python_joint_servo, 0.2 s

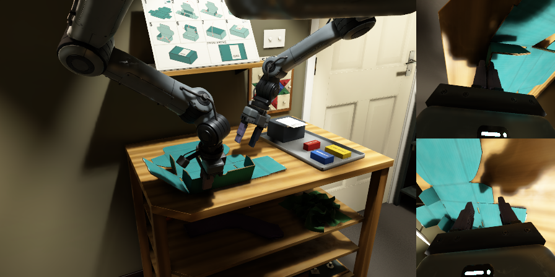R joints 57 31 -95 62 -45 7 -61, 508 -157 867, 1 43 -90, -2 -90 -43, 55. L joints 53 23 -116 97 -37 -55 57, 332 78 838, 35 -1 -94, 94 -1 35, 7. Torso joints 774. Base. Camera -427 384 1308, 86 -36 -37, -40 -92 -3
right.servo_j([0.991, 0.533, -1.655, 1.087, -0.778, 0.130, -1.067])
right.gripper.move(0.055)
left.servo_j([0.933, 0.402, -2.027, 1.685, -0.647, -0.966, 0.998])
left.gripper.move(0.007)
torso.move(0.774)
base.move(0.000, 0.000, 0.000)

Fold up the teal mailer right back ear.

right.servo_j([0.979, 0.467, -1.672, 1.021, -0.769, 0.105, -1.064])
left.servo_j([0.955, 0.432, -2.059, 1.712, -0.561, -0.926, 0.961])
left.gripper.move(0.000)
